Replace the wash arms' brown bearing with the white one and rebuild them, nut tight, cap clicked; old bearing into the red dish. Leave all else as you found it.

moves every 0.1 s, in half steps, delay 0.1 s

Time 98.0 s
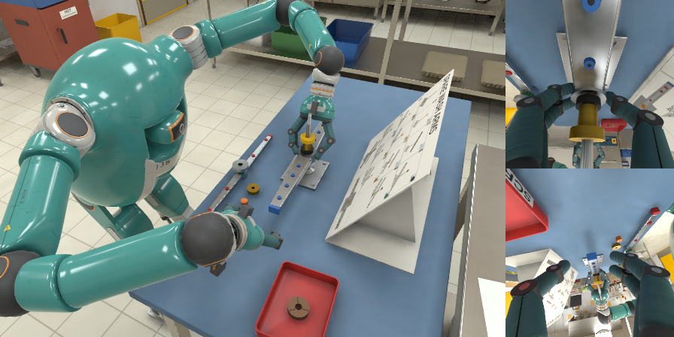C541 R496639367527569567414486550058t500462646i512537646m488537647e407616323 L530650437477587457588500453040t500529645i512472646m488473646e523588533

hold
hold
hold
L500500500t500477493i500519495m500519494
Lt500492499i500507499m500507499
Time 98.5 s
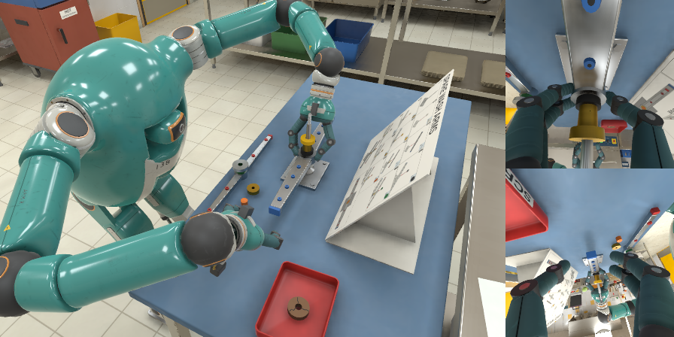C541 R496639367527569567414486550058t500462646i512537646m488537647e407616323 L530650437477587457588500453040t500529645i512472646m488473646e523588533

Lt500501500i500499500m500499500
Lt500502500i500498500m500498500
L499500498500498500500t500503500i500497500m500497500
L500498500t500503500i500496500m500496500
L502492508t500512500i500487500m500488500
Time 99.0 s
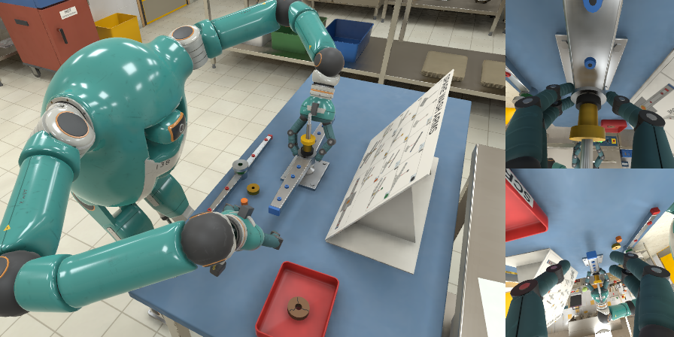C541 R496639367527569567414486550058t500462646i512537646m488537647e407616323 L530650437478587457589500454047t500533646i512468646m488469646e523588533

L507484517
L515472529i500492500m500491501
L520462544
L508454558m500498500
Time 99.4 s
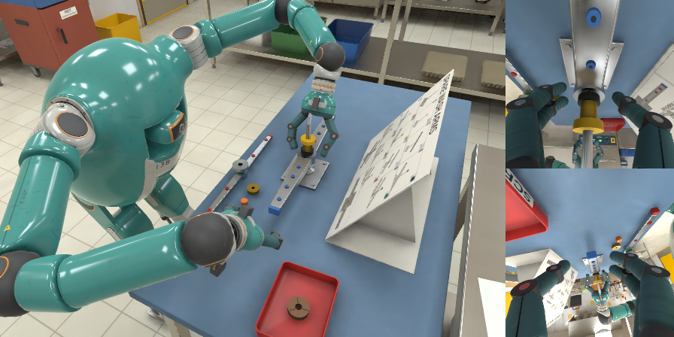C541 R496639367527569567414486550058t500462646i512537646m488537647e407616323 L532645442478587457589500454068t500543646i512458646m488458647e521586538

L488456569
L455468569
L426482559e454480565
L416494533506500498500
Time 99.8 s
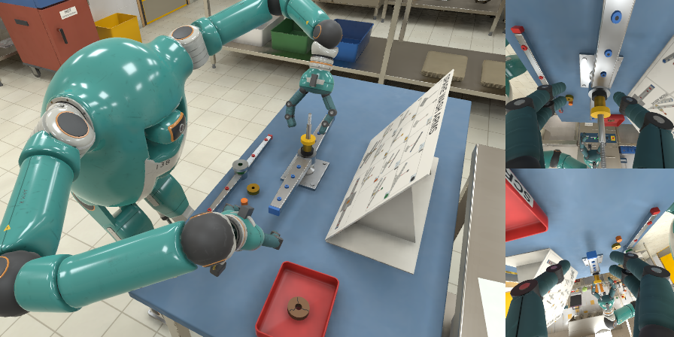C541 R496639367527569567414486550058t500462646i512537646m488537647e407616323 L524637457478587457589499454069t500544646i512458646m488457646e512582552

L420502505513500494500
L420510473524502490500
L419514448531502486500
L416518434532500483500
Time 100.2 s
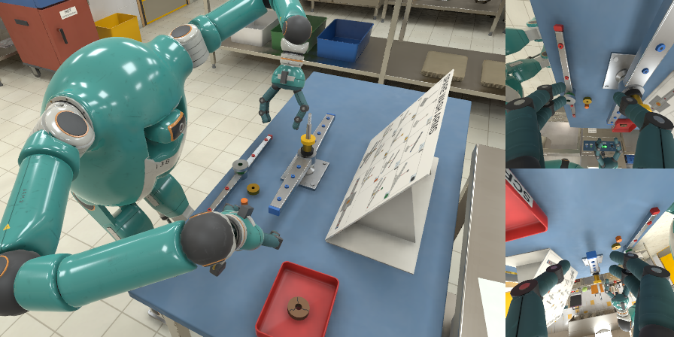C541 R496639367527569567414486550058t500462646i512537646m488537647e407616323 L507639453485594471589500453069t500544646i512458646m488457646e515578544

L417520430532500483500e543460346
L420520433531500484500
L426520438527500485500
L443524453522500489500
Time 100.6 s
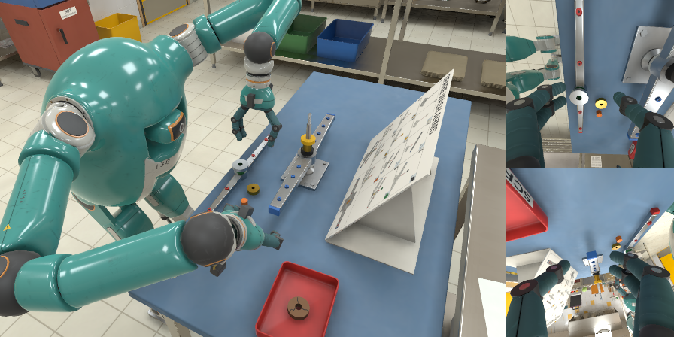C541 R496639367527569567414486550058t500462646i512537646m488537647e407616323 L490643440496600493588500453069t500544646i512458646m488457646e522571510

L463528468514500491500
L480532483507500496500
L492532494
L499520498
